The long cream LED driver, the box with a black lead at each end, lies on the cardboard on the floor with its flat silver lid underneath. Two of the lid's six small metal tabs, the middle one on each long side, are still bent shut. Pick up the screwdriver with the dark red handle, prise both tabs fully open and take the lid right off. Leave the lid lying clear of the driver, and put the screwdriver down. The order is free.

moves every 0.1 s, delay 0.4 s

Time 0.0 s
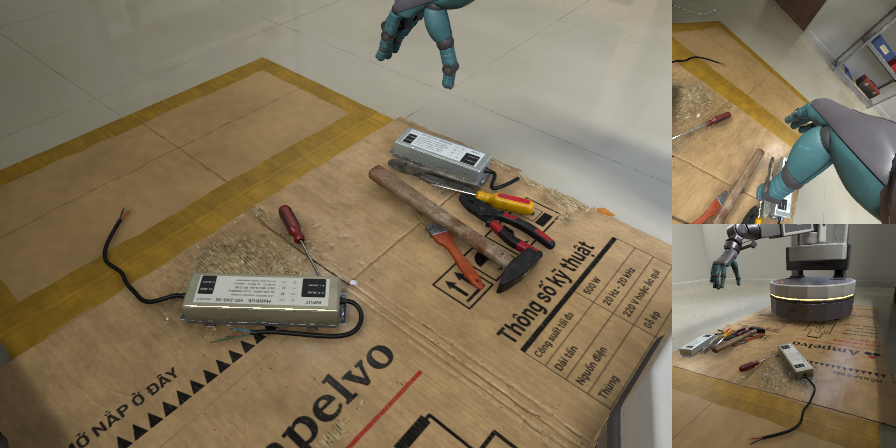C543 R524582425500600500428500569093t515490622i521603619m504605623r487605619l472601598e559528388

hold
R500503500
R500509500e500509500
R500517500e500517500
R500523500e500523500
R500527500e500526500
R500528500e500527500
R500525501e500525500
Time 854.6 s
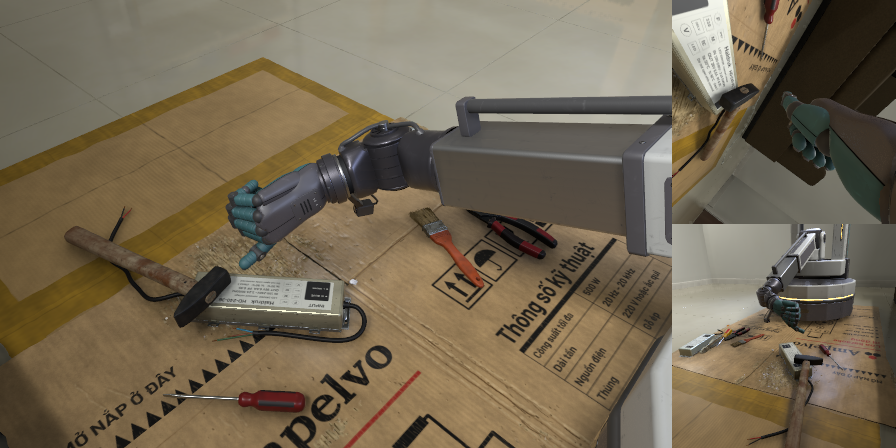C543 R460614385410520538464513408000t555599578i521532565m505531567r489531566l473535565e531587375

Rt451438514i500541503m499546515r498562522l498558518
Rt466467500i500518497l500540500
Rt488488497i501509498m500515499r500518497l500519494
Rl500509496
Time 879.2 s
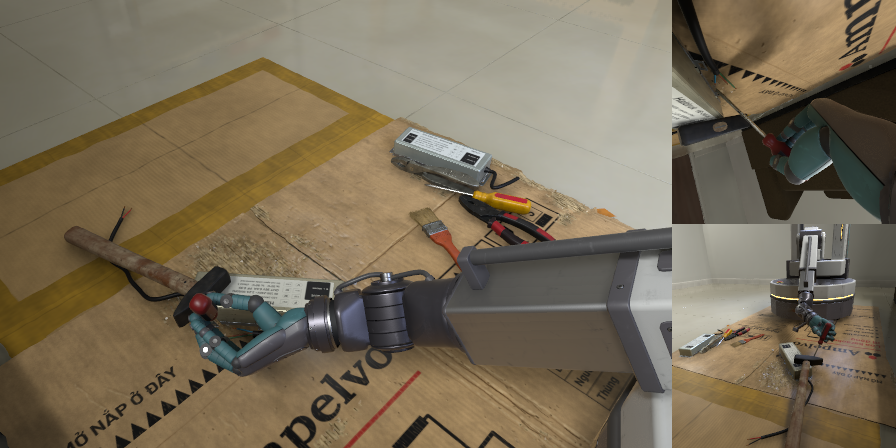C543 R456628353414482548452557434016t514528622i520559622m505558623r488554618l473557607e530604335

Rt501501499i501505500m499505501r498505501
Rt500501498i503502500
Ri502499500m499499500
Rt500500499m499499500r499500501
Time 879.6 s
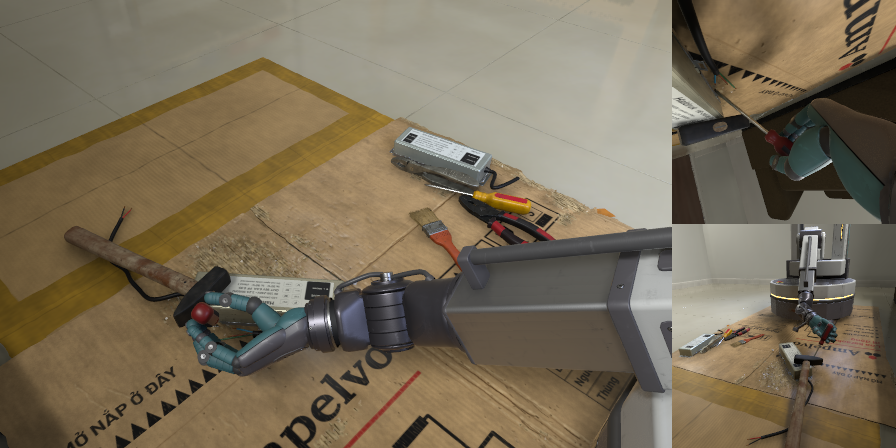C543 R457628353414483548452557434026t514529624i518570623m506570622r490566617l473567608e530604335

hold
hold
hold
hold
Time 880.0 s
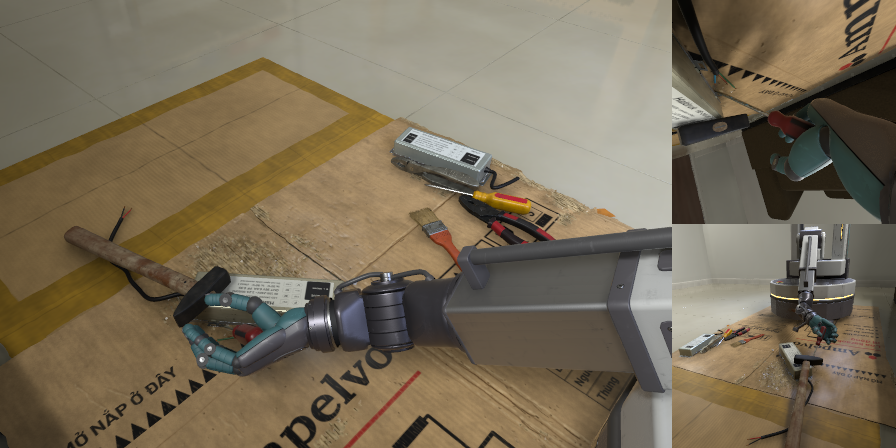C543 R457628353414483548452557434028t514530622i521573623m505573623r488569619l472569608e530604335

hold
R500503500
R500504500
hold
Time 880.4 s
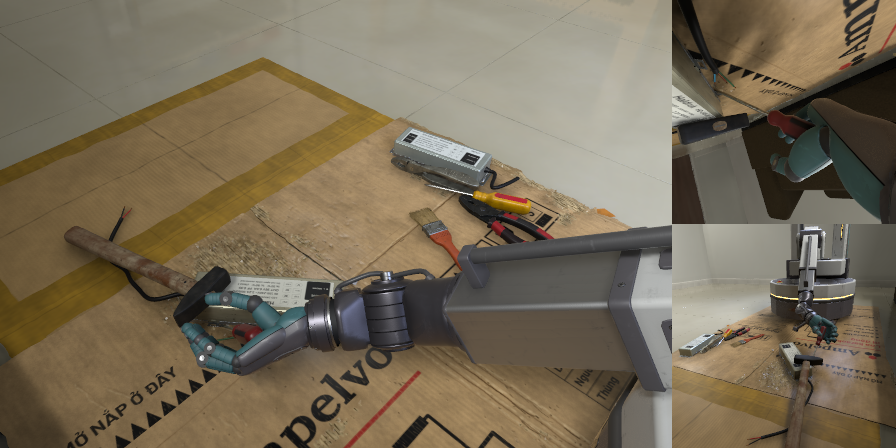C543 R457628353414483548452557434028t515530622i521572623m504572623r487569619l472569608e530604335

hold
hold
hold
hold
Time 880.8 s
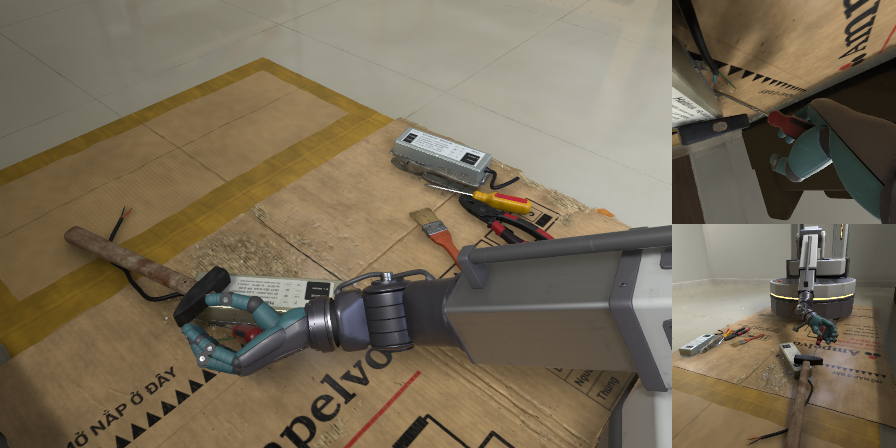C543 R457629353414483548452557434028t515530622i521572623m504572623r487569619l472569608e530605335

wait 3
Rt498487500i501492500m500490500r500492501l499492500
Rt496474500i501486498m500486497r500485497l501486498
Rt496473500i500485497m500485496r501485496l502486498
Rt497480500i499484496m500485495r502484494l504488497
Rt497480498i499486496m500487495r502488495l504491498
Rt498485498i499489496m501489496
